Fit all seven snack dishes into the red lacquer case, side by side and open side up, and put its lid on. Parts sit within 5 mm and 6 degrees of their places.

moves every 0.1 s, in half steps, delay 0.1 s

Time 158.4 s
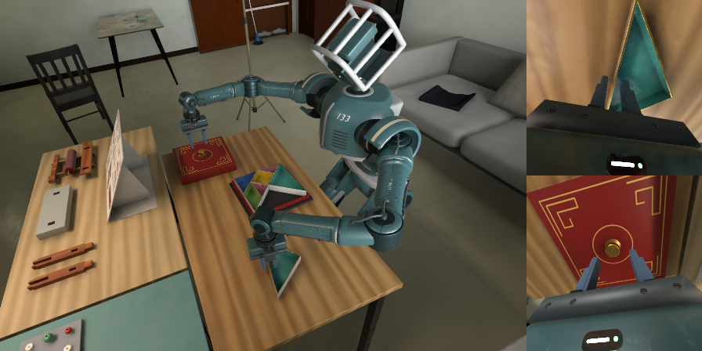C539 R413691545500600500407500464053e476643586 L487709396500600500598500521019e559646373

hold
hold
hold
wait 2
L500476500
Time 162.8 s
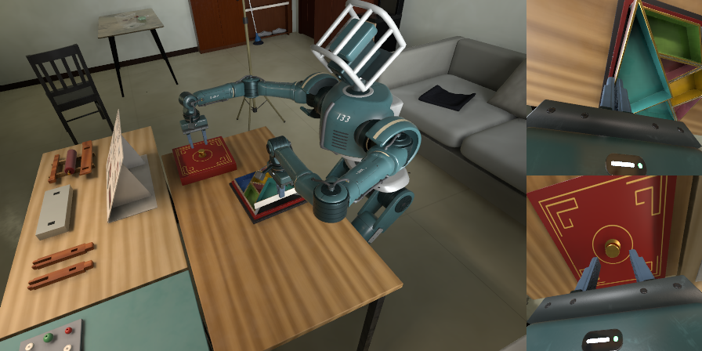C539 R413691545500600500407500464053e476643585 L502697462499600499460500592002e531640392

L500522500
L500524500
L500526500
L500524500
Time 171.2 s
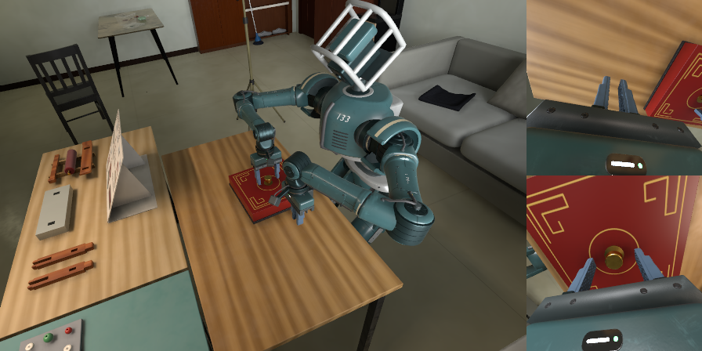C539 R489697486500600499409500458074e468648558 L513682417500600500460500592016e571637369

R489416521
R477422547
R466442568
R459462583
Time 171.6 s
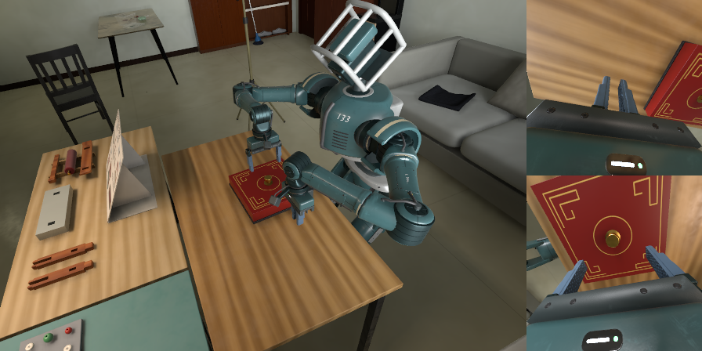C539 R487681491500600499409500458110e468640563 L513682417500600500460500592016e571637369

R459478585
R460482581502500501500
R467488564
R475490546
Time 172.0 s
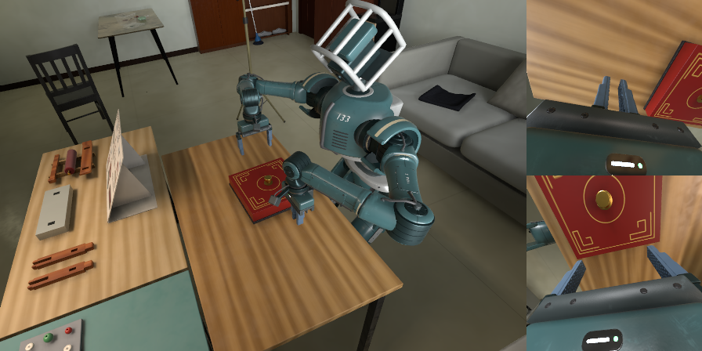C539 R478675508500600499409500458110e474638581 L513682417500600500460500592016e571637369

R486494529
R495498513
hold
hold
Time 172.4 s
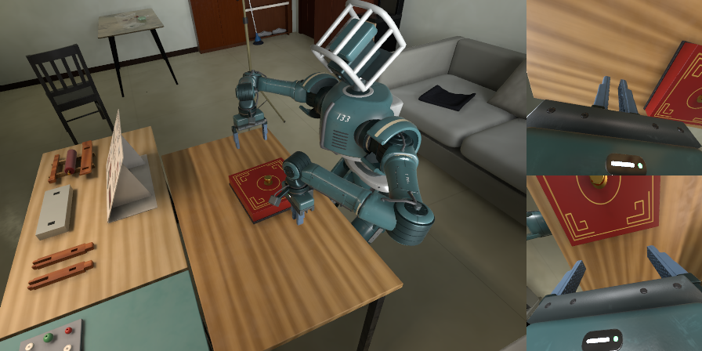C539 R475673515500600500409500458110e477638588 L513682417500600500460500592016e571637369

hold
hold
hold
hold
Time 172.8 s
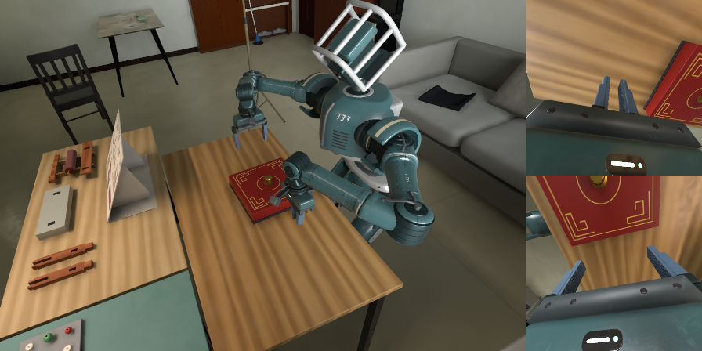C539 R475673515500600500409500458110e477638588 L513682417500600500460500592016e571637369

hold
hold
hold
hold
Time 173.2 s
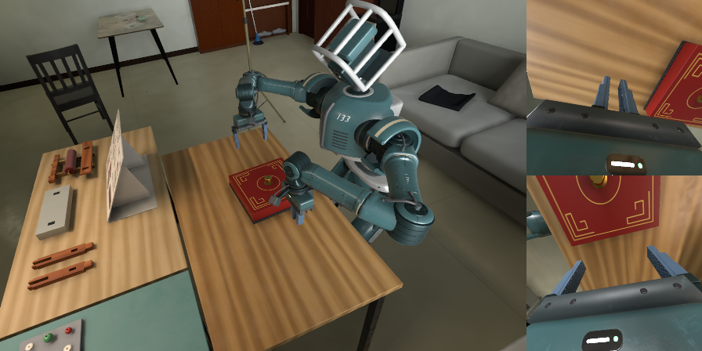C539 R475673515500600500409500458110e477638588 L513682417500600500460500592016e571637369

done
